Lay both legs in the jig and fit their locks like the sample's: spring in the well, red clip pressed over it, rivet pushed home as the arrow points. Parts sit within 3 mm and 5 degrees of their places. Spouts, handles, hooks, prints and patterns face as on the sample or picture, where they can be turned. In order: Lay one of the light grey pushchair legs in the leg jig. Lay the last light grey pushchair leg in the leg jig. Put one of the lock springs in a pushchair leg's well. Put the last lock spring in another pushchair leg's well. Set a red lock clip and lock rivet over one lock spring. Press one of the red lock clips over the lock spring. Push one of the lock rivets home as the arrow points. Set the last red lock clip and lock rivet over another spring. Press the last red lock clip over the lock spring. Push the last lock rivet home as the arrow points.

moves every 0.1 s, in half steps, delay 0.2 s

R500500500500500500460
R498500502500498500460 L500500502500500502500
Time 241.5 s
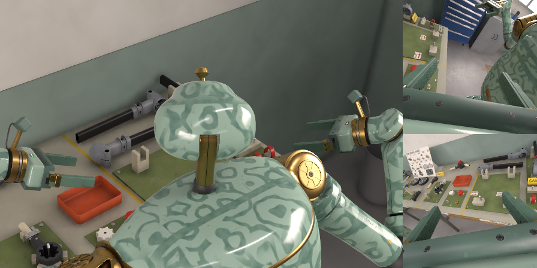C536 R567734578413538531538513591110e616757505 L445724524586535538547475416110e388737440

R493500505500496502460 L497502505499500504460
R481502512499494504470 L495504515498500510460
R469504520498490508500 L490508525495498513460
R455504529500484508500 L486510534493498521475
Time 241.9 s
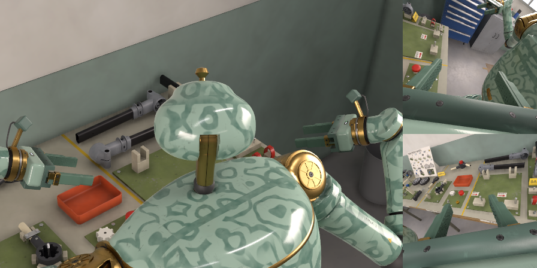C536 R564734580411536528535514593045e616758507 L445724527584539537548476416057e388736442

R441504536500480510500 L482514543492498527500
R432500540500478508500 L479518551489498530500
R427496543500478508500 L475520558488498534500
R427492543501478506500 L473518559488498536500
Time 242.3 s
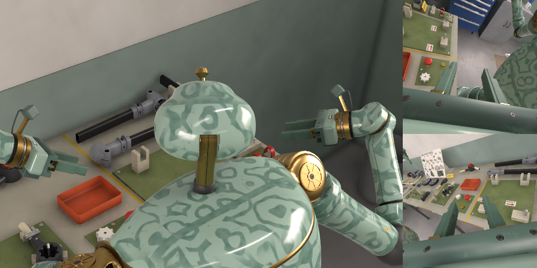C536 R553735586406531516521516596045e615758520 L441727535576555535553479418045e387728451

R431490544501480504500 L473518558490496537500
R435490543500482502500 L473518558490496537500
R442490542500484500500 L473518558490496537500
R445490543500486500500e482468574 L473516558490498537500
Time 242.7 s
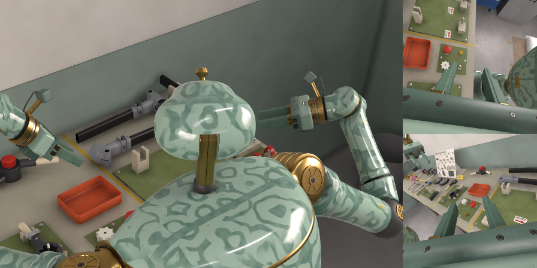C536 R538733596404527501506517598045e613754537 L436732547558575531558487420045e390716464

R451490545498488500500e481466569 L476516552490498535500
R456492543496490499500 L478512542492498529500
R460494544497492497500 L482508535493498523500
R462494543499494496500 L489506524495498515500
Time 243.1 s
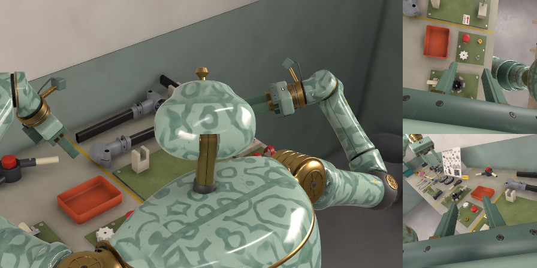C536 R526732607405528489495519598045e610746552 L430736559536590525561497421045e396706476

R464498541499494496500 L493504515498498510500
R467498538499494494500 L496502507499500506500
R470498532500496490500
R474498527501496488500e478460536
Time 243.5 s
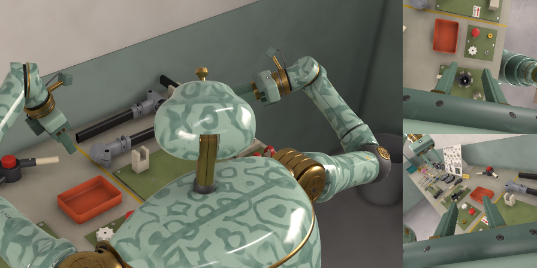C536 R519732615407532484490521597045e606735563 L428736562530593523562499422045e400702480

R477500522503494486500 L500498498
R478498516506494483500
R480498508507494479500
R482498498510492475500
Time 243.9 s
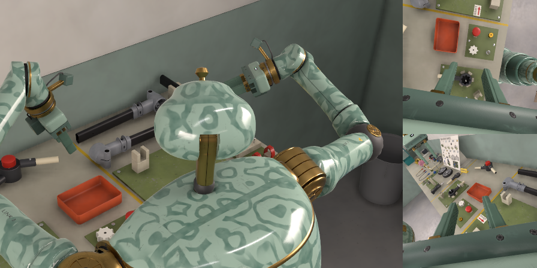C536 R513732619412543480488520597045e601728571 L428736562530593523562499422045e400702480

R486498491512490472500
R491496486515490469500
R498498481516492465500
R508500475519492461500
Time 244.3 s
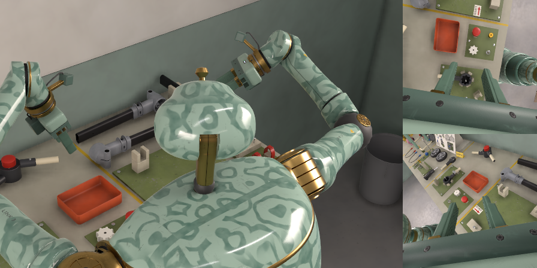C536 R510732617425563479484513598045e595724576 L428736562530593523562499422045e400702480

R517502471519492459500
R527506471519494459500
R533508472517496461500
R534508477514498464500
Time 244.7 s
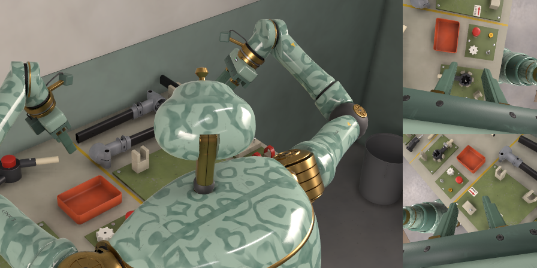C536 R513732612445582485481506598045e593719578 L428736562530593523562499422045e400702480

R531506482512500472500
R525506487509502479500
R519504490505502487500
R510502494
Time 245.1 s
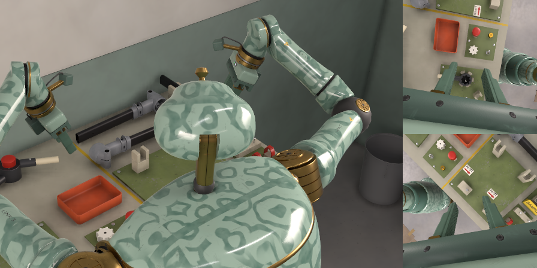C536 R519734608464593493482501598045e595715577 L428736562530593523562499422045e400702480

hold
hold
hold
R500502498 L500504500
R500514500e500510502 L500514500e496510499
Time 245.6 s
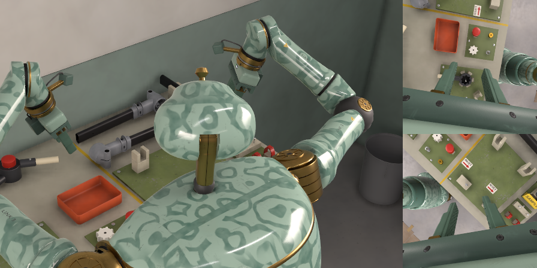C536 R521734608466594494482500598045e595715577 L428736562530593523562499422045e400702480

R500528500500500498500e500524502 L500530500e492520500
R500542502e502532502 L498542500e488530499
R498550502e506536499 L498550502e488536499
R498542498e504534501 L500542500e489534502
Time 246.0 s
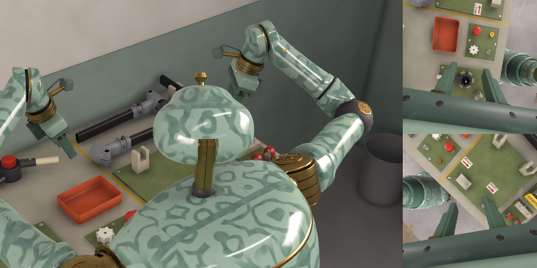C536 R521742608467594494482500598045e596719577 L428744563530593523562499422045e398706480

R500532498e502530502 L502532498e489530502
R502534500e502532502 L500532498e489532504
R500536500e502534502 L500536500e489536504
R500534498e502532502 L500534500e489534504
